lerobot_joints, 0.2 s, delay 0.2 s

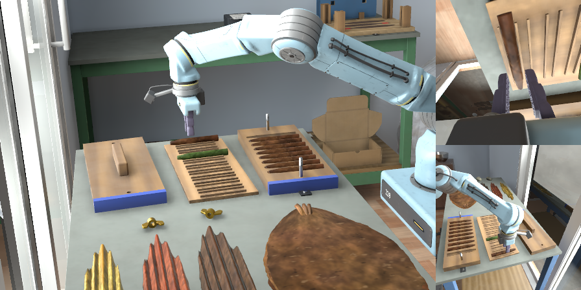R joints -2 58 -54 70 20 88 102, 641 -241 49, 0 0 -100, -5 100 0, 23. Torso joints 396. Camera 813 1495 627, -13 -93 -34, -99 16 -5
{"j1.pos": -2.5, "j2.pos": 57.6, "j3.pos": -54.1, "j4.pos": 69.9, "j5.pos": 19.8, "j6.pos": 88.0, "j7.pos": 101.5, "grip.pos": 32, "t1.pos": 396.4}

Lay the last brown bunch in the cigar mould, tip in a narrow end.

{"j1.pos": -2.8, "j2.pos": 59.0, "j3.pos": -53.4, "j4.pos": 71.6, "j5.pos": 22.2, "j6.pos": 84.8, "j7.pos": 101.4, "grip.pos": 32, "t1.pos": 396.4}
